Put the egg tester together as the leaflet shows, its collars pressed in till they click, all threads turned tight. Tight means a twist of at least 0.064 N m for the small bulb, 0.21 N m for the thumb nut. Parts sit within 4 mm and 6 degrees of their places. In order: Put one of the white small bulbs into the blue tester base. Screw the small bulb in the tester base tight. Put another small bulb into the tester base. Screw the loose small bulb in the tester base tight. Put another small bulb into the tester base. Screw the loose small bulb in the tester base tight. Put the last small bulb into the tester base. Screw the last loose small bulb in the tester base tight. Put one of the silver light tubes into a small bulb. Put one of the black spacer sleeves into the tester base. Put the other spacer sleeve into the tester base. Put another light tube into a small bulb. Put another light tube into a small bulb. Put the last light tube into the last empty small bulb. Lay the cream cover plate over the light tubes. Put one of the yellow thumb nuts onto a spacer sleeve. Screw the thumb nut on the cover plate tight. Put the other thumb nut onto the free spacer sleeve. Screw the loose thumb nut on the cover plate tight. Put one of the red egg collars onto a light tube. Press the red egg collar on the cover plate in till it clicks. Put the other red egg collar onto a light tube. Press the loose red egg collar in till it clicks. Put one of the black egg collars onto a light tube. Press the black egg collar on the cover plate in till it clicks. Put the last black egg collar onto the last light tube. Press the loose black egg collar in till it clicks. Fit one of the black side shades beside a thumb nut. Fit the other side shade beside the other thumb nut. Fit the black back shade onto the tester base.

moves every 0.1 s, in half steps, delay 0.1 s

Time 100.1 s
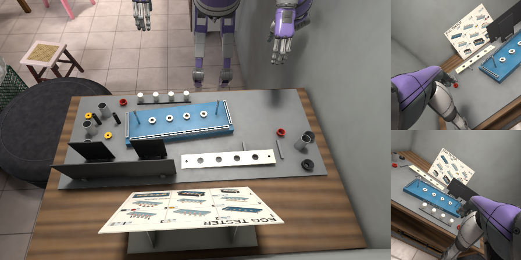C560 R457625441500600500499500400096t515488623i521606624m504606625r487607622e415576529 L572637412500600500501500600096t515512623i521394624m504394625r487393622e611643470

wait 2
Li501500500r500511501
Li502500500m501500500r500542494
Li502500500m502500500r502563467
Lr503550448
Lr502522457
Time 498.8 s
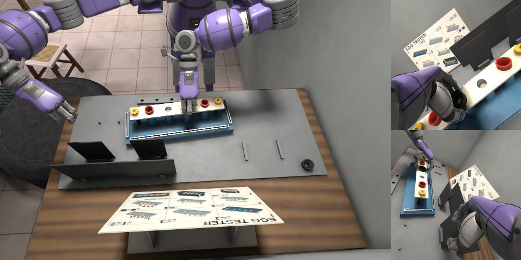C560 R400641342500600500588500452038t515520624i524573626m506574625r490540566e394606419 L493664370500600500493500600044t515482624i524423625m506424625r490460566e562592402

Lt500498500i500502500m500503500
Lt500496500i500505500m500505500
Lt500496500m500505500
Lt500496500i500504500m500505500
Lt500499500i500501500m500501500
Lt501495499i500502500m500502499r500500498
Lr500500497
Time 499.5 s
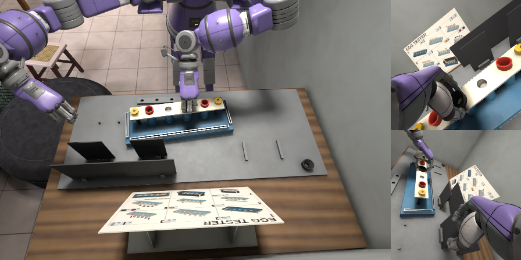C560 R400641342500600500588500452038t515520624i524573626m506574625r490540566e394606419 L493664369500600500493500600037t515480624i524427625m506427626r490460566e563592402

L500496500t501494499i499503499m500504499r500500497
L500494500r500500497
L500492500t500495499r500500497
L500488500i500503500
Lr500499498
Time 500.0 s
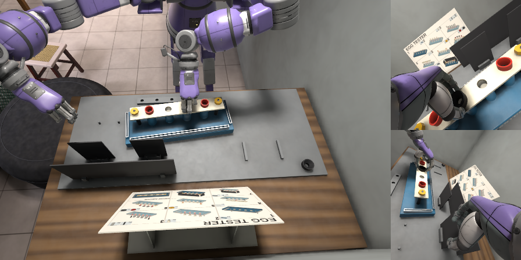C560 R400641342500600500588500452038t515520624i524573626m506574625r490540566e394606419 L493664369501600500493500600037t515479624i523427625m506427626r490459561e563591402

hold
R500500500
hold
Lt500496499m500503499
Lt500499500i500501500m500501500
Lt500501500i500499500m500499500
Lt500501500i500498500m500498500
Lt500502500i500498500m500498500
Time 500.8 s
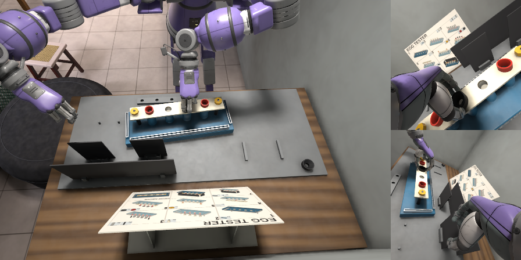C560 R400641342500600500588500452038t515520624i524573626m506574625r490540566e394606419 L493663369500600500493500600038t515480624i524427626m506427626r490459559e563591403

Lt500502500i500497500m500497500
Lt500503500i500496500m500496500r500501502
Li500497500r500501504
Lr500501505
Lr500500504
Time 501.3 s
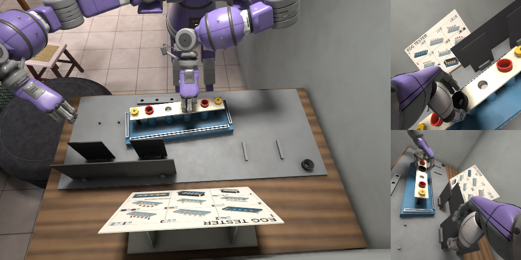C560 R400641342500600500588500452038t515520624i524573626m506574625r490540566e394606419 L493663369500600500493500600046t515483624i524422626m506422626r490459561e563591403

hold
hold
L500476500r500500501
L500452500t500503501i500498500m500498500e508470510
L507438497e516460515
